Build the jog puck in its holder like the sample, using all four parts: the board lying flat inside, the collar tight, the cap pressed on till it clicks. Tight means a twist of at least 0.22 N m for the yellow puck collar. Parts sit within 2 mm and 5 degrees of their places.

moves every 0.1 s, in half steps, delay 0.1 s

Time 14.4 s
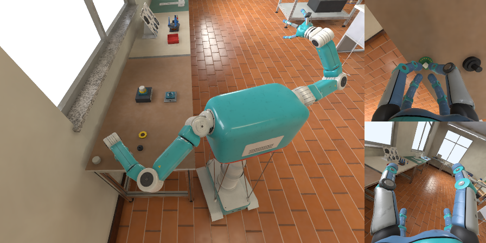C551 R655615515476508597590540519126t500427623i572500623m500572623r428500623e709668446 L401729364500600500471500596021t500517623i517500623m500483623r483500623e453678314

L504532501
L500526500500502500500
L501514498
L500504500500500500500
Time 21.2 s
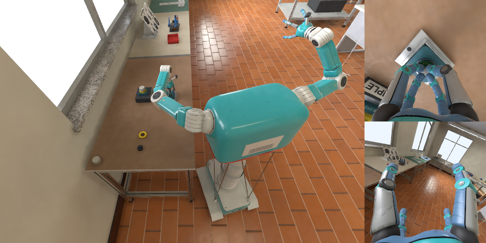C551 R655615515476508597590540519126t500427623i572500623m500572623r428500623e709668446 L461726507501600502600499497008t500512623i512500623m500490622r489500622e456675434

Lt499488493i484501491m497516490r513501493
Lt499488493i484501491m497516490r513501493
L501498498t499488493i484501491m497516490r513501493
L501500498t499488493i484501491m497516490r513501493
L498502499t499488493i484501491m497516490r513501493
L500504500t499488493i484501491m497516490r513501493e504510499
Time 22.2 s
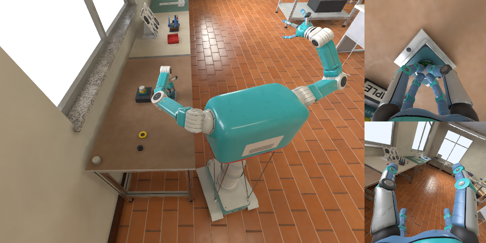C551 R655615515476508597590540519126t500427623i572500623m500572623r428500623e709668446 L461728507501600502600499497008t500512623i512500623m500490622r489500622e456677434

L501502498t499488493i484501491m496516490r513501493
L501502498t499488493i484501491m496516490r513501493
Lt499488493i484501491m496516490r513501493
Lt499488493i484501491m496516490r513501493
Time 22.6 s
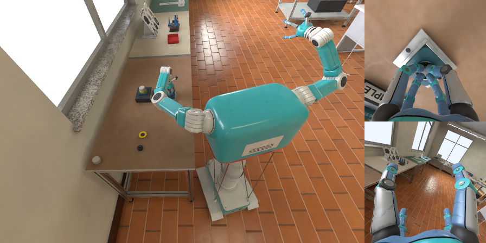C551 R655615515476508597590540519126t500427623i572500623m500572623r428500623e709668446 L461729507501600502600499497008t500512623i512500623m500490622r489500622e456677434

Lt499488493i484501491m496516490r513501493
Lt499488493i484501491m496516490r513501493
Lt499488493i484501491m496516490r513501493
Lt499488493i484501491m496516490r513501493
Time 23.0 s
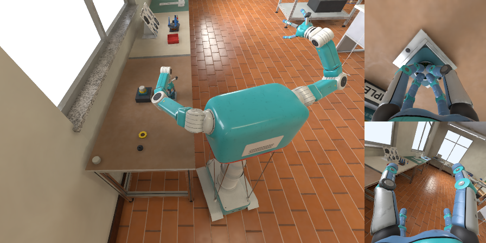C551 R655615515476508597590540519126t500427623i572500623m500572623r428500623e709668446 L461729507501600502600499497008t500512623i512500623m500490622r489500622e456677434

Lt499488493i484501491m496516490r513501493
Lt499488493i485501491m496516490r513501493
Lt500494497i492501496m498509496r507501497
L500496500t500501500i499500500m500501500r501500500
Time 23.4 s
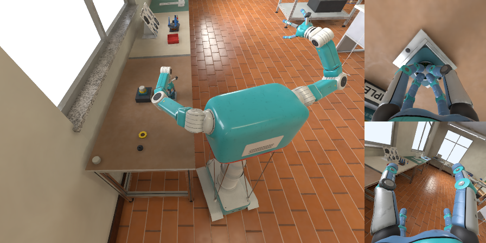C551 R655615515476508597590540519126t500427623i572500623m500572623r428500623e709668446 L461729507501600502600499497008t500512623i512500623m500490622r489500622e456677434

L500494500t500501500i501500500m500499500r499500500
L501492498t500502500i502500500m500497500r497500500
Lt500502499i502500499m500498499
hold
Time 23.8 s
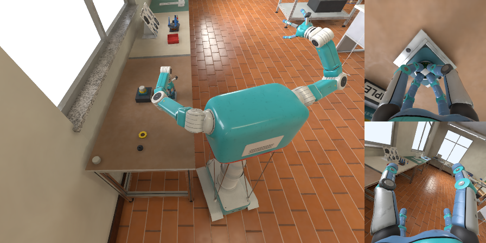C551 R655615515476508597590540519126t500427623i572500623m500572623r428500623e709668446 L461728507501600502600499497013t500514623i514500623m500487623r487500623e456677434

Lt500501500i502500500m500498500r498500500
hold
Lm500498501r498500500
L501486498t500506500i507500500m500492500r492500500
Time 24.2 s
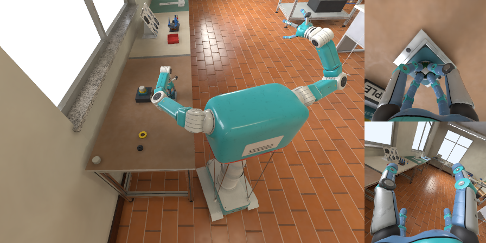C551 R655615515476508597590540519126t500427623i572500623m500572623r428500623e709668446 L461728507501600502600499497016t500516623i516500623m500486622r486500623e456677434

L501466498m500492500r490500500
L497440491506500502500m500493500r493500500
L493416477513498504500
L485422454520494508500m500499501r500500501
